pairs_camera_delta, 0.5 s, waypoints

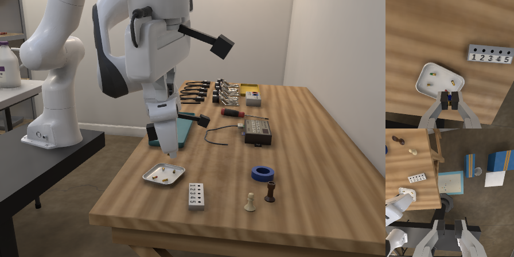R -43 -62 545, 5 93 37, -23 37 -90, 14. L -52 60 894, 17 93 32, 8 31 -95, 5. Camera 443, 3 -94 -34

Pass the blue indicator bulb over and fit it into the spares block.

R: position x=-18 y=+15 z=+72 rotation rx=-4.6 ry=-3.5 rz=-13.5 | L: position x=+14 y=-9 z=-21 rotation rx=-4.3 ry=-10.1 rz=+16.9 grip=-1
